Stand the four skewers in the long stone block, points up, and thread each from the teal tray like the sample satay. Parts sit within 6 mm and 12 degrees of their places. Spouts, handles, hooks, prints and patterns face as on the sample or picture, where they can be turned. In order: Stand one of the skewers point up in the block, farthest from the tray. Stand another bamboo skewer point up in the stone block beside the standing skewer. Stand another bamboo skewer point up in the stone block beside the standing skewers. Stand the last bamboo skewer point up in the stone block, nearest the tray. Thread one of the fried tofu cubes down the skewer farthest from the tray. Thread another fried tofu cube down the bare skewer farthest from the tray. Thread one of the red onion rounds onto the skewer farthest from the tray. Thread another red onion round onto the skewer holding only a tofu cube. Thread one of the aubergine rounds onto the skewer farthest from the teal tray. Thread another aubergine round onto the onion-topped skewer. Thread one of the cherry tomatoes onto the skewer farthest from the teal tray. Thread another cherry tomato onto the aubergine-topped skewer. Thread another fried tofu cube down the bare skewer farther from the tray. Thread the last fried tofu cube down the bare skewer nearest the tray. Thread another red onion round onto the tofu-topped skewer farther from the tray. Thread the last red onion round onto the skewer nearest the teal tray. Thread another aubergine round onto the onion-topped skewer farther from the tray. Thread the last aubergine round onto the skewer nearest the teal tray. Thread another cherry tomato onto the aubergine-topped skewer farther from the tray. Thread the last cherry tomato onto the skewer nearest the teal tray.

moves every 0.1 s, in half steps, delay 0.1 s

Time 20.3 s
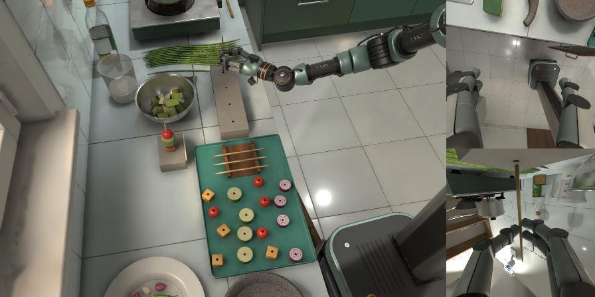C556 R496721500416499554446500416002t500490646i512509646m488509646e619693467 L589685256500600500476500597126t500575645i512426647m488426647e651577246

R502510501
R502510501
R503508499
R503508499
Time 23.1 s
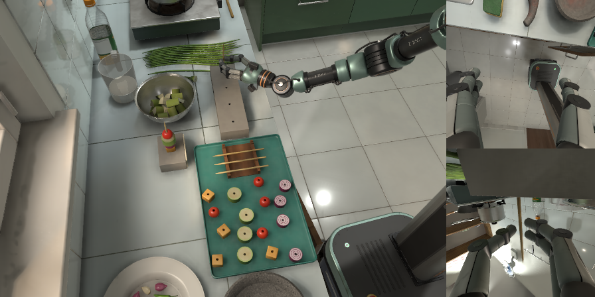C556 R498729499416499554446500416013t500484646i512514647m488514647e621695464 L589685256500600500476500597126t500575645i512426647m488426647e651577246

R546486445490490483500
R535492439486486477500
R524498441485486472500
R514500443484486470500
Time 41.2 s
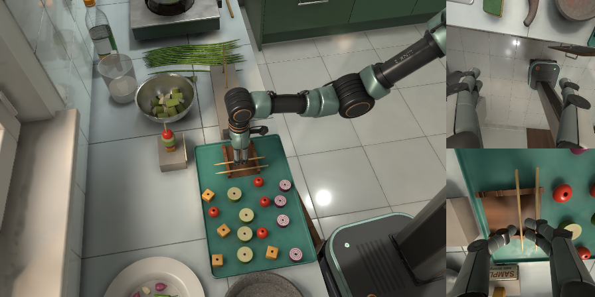C556 R505739405500600500514500401013t500484646i512514647m488514647e583689420 L589685256500600500476500597126t500575645i512426647m488426647e651577246

R501534503
R502530501
R502516501
R504504501
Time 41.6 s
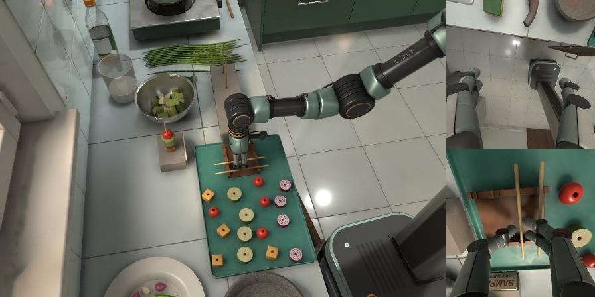C556 R505746405500600500514500401013t500484646i512514647m488514647e583689419 L589685256500600500476500597126t500575645i512426647m488426647e651577246

hold
hold
hold
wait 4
R502498501500498500500t500505500i500494500m500495500
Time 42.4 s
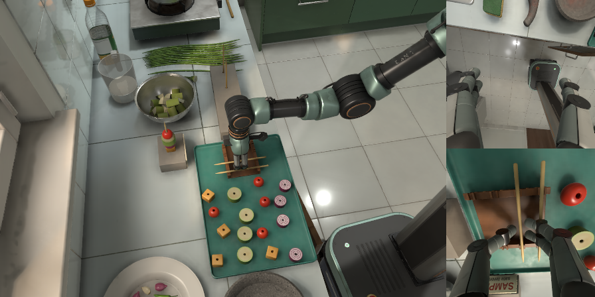C556 R505746405500600500514500401013t500484646i512514647m488514647e584690419 L589685256500600500476500597126t500575645i512426647m488426647e651577246

hold
Rt500505500i500494500m500495500
Rt500505500i500494500m500494500
Rt500503500i500494500m500494500
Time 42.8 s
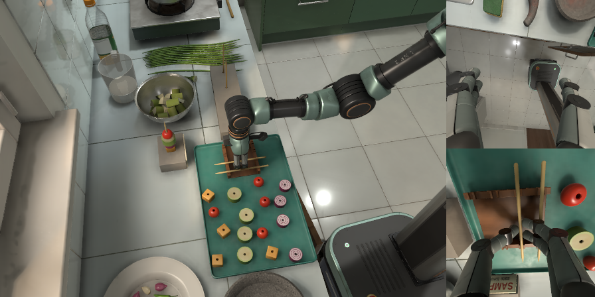C556 R505746405500600500514500401004t500489646i512509647m488510647e584690419 L589685256500600500476500597126t500575645i512426647m488426647e651577246

R502494501t500502499i500497499m500498499
R501474503499500502500t500505497i500496497m500497498
R501454507499502504500t500506497i500496497
R501450518497506512500t500507497i500495498m500495498
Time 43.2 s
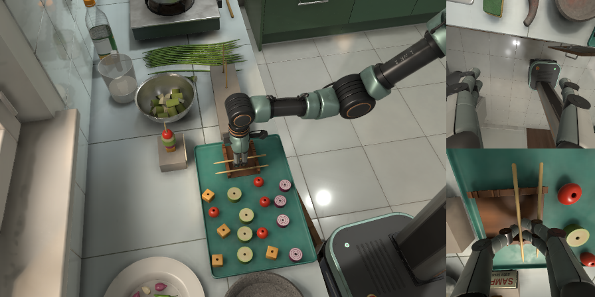C556 R505741406499600500514500401001t500490645i512508647m488509647e584690420 L589685256500600500476500597126t500575645i512426647m488426647e651577246

R501450529498510521500t500506498
R502460538498514527500
R502468544497514533500
R502474544497514533500
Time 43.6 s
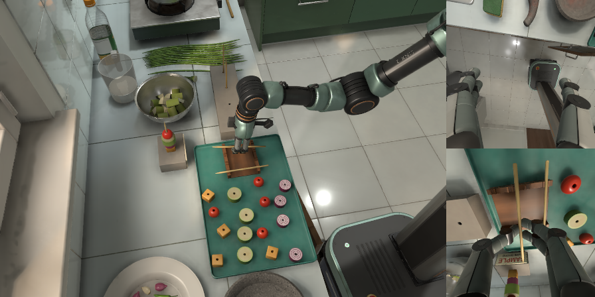C556 R505733412482598499506500400001t500490646i512508647m488508647e589694426 L589685256500600500476500597126t500575645i512426647m488426647e651577246

R502476544499516534500
R501478541501516535500
R501478541501516535500
R501478541502514533500
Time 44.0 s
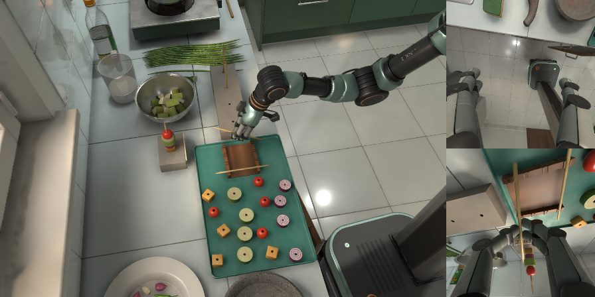C556 R504728421457590503494500400001t500490646i512508647m488508647e601699438 L589685256500600500476500597126t500575645i512426647m488426647e651577246

R501480541504514534500
R501482541506516535500
R501484541506516533500
R501486541506514533500
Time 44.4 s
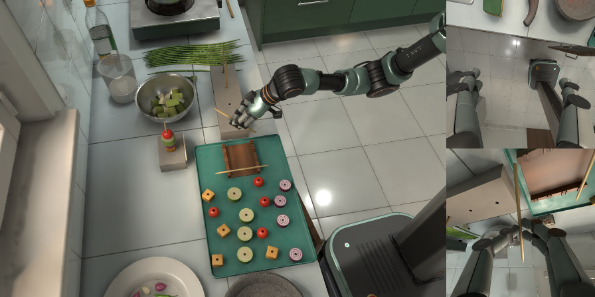C556 R503724430437577511483500402001t500490646i512508647m488508647e612701447 L589685256500600500476500597126t500575645i512426647m488426647e651577246

R499486540506514533500
R499488540508516533500
R499488540510516534500
R501490541511516532500
